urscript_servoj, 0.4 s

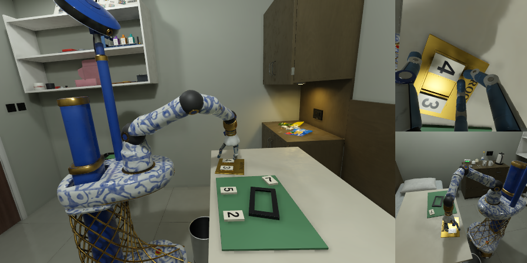R joints 38 63 67 97 -63 55 74, 582 87 41, 12 17 -98, 89 -45 4, 60, tips 0 -87 145, 12 7 146, -12 7 147. Torso joints 522. Base. Camera 225 -896 462, 15 96 -24, 98 -17 -8
servoj([0.6563, 1.1076, 1.1771, 1.6895, -1.0927, 0.9551, 1.2950])
rq_move(147)
set_thumb([0.000, -0.087, 0.145])
set_index([0.012, 0.007, 0.146])
set_middle([-0.012, 0.007, 0.147])
set_torso([0.522])
set_base([0.000, 0.000, 0.0000])

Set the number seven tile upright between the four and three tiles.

servoj([0.5470, 1.0895, 1.1461, 1.5559, -1.0353, 1.1358, 1.2623])
rq_move(146)
set_index([0.012, 0.007, 0.147])
set_base([0.000, 0.000, -0.0001])
